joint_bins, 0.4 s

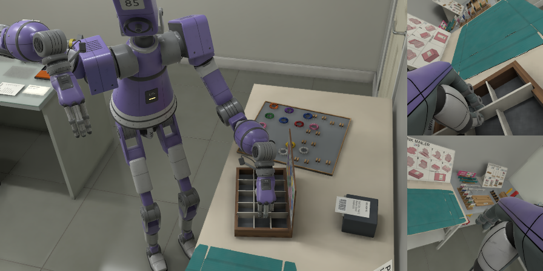R joints 17 126 28 101 116 -71 27, 430 -321 572, 0 0 -100, 100 0 0, 96, tips 15 -12 123, 21 106 124, 4 106 125, -13 107 122. L joints 41 15 -8 78 33 -60 -23, 580 186 52, 9 -4 -99, -90 43 -10, 0, tips 14 -40 124, 23 -52 126, 6 -53 125, -10 -43 56. Torso joints 490. Base. Camera 1574 -434 1397, -71 30 -64, 43 90 -6

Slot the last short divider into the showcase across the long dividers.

128 128 128 128 128 128 128 255 128 128 128 128 128 128 128 128 128 128 128 128 128 128 128 127 128 129 128 0 128 128 128 128 128 128 128 128 128 128 128 128 128 128 128 128
